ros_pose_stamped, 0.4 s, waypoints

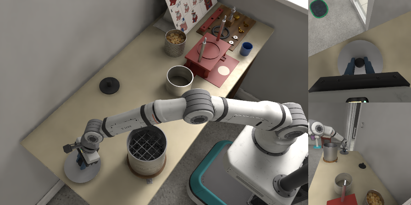R 597 601 792, 12 42 -90, 96 -28 0, 27. Camera 170 702 1879, 31 -41 -86, -76 -65 4
pose: {position: {x: 0.5966, y: 0.6014, z: 0.7918}, orientation: {x: -0.780, y: -0.584, z: -0.179, w: 0.135}}
gripper: {position: 0.0266}

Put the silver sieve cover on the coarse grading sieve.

pose: {position: {x: 0.5956, y: 0.6014, z: 0.8224}, orientation: {x: -0.780, y: -0.584, z: -0.179, w: 0.135}}
gripper: {position: 0.0000}
